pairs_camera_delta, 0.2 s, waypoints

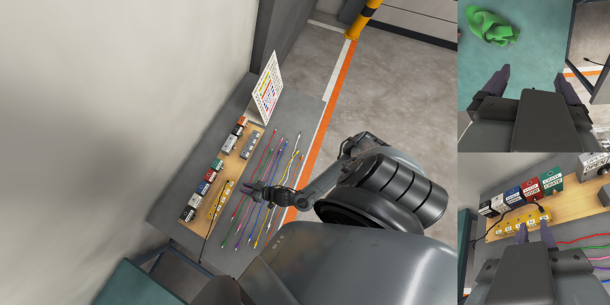R 80 186 804, -75 -4 66, 49 -70 52, 28. L -447 737 518, 0 37 93, 71 -66 26, 94. Base. Head -45 68. Camera 975, 0 -37 -93

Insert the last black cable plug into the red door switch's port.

R: position x=-12 y=+39 z=-42 rotation rx=-13.8 ry=+0.8 rz=+12.0 | L: position x=+0 y=+0 z=+0 | base forward=+0 left=+0 turn_left=+0.0
